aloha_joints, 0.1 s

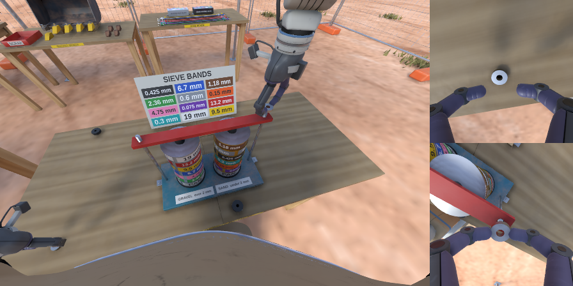R joints 141 5 -126 88 -62 49 -146, 405 -135 291, 1 -1 -100, 72 -70 1, 21, tips 0 -21 130, 0 17 131. L joints 80 116 -104 139 -70 -15 -154, 97 487 37, -1 0 -100, 10 -99 0, 40, tips 0 28 130, 0 -28 130. Torso joints 473. Base. Camera 96 4 549, 60 1 -80, 2 -100 0
[1.390, 2.024, -1.807, 2.424, -1.218, -0.255, -2.695, 0.31, 0.000, 0.028, 0.130, 0.000, -0.028, 0.130, 2.461, 0.082, -2.201, 1.544, -1.074, 0.862, -2.540, 0.17, 0.000, -0.021, 0.130, 0.000, 0.017, 0.131, 0.473, 0.000, 0.000, 0.000]

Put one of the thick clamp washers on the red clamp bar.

[1.390, 2.019, -1.821, 2.412, -1.207, -0.261, -2.704, 0.32, 0.000, 0.027, 0.129, 0.000, -0.028, 0.130, 2.460, 0.080, -2.200, 1.543, -1.074, 0.862, -2.539, 0.05, 0.000, -0.017, 0.129, 0.000, 0.012, 0.128, 0.473, 0.000, 0.000, 0.000]
